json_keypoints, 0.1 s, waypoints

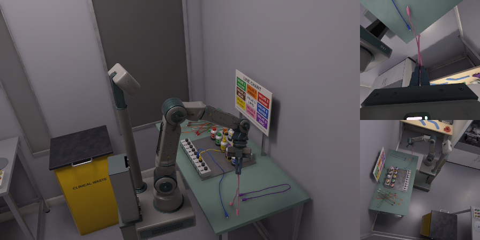R 405 -98 317, -23 -44 -87, 89 -46 0, 3. Base. Camera -50 -1080 1295, 16 83 -53, 97 -24 -9
{"arm": {"points": [433.2, -44.4, 420.5, 394.9, -92.3, 316.7, 415.5, -103.1, 316.7]}, "base": [0.0, 0.0, 0.000]}

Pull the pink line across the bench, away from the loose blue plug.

{"arm": {"points": [444.3, -43.7, 495.7, 409.0, -93.9, 392.1, 427.5, -102.4, 391.9]}}
